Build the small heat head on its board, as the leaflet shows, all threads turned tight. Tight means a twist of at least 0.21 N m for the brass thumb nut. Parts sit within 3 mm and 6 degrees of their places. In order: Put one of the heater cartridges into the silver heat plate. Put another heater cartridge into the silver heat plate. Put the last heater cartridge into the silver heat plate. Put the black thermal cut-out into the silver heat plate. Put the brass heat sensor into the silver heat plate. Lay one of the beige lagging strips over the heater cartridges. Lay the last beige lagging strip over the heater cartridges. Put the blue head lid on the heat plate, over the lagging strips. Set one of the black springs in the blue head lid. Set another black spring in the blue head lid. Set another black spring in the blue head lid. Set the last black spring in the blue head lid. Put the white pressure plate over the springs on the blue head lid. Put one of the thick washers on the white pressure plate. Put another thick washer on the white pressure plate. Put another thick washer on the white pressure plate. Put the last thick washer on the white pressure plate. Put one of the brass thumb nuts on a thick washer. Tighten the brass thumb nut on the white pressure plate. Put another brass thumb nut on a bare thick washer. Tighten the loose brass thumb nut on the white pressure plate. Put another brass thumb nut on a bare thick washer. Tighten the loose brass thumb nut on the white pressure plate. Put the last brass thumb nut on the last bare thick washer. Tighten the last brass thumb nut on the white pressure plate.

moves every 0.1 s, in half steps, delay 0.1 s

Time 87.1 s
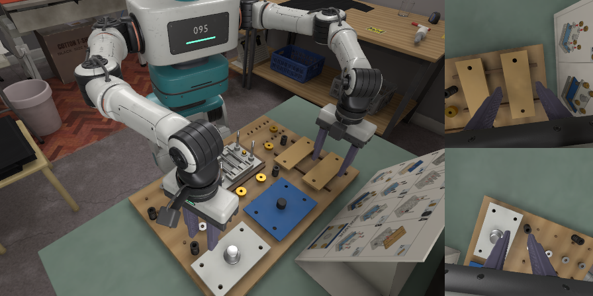C543 R492630320500600500418500557038e440569373 L578640381500600500567500426072e581569456

L500518500
L500508500498498500500
hold
L502500500500500500500
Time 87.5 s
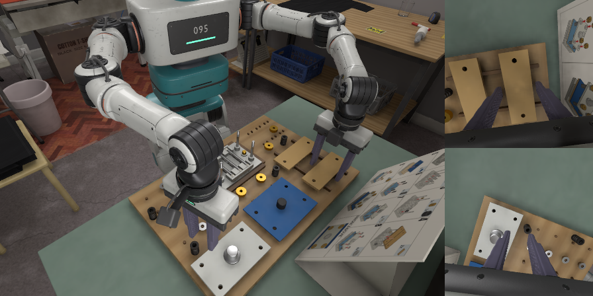C543 R492630320500600500418500557038e440569373 L578645381500600500568500426072e581571456

L500500500500500500460
L498500500500500500460
L500500500500500500460
hold
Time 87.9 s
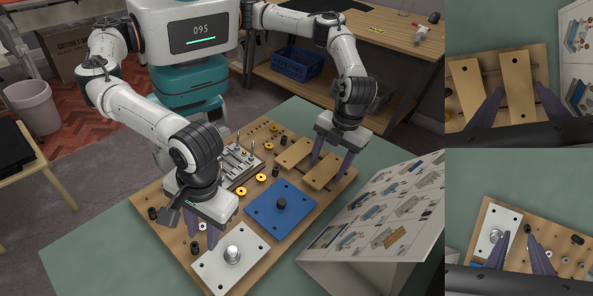C543 R492630320500600500418500557038e440569373 L578645381500600500568500427072e581571456

hold
L500500500500500500460
L500496500500500500490
L500482500500500500490
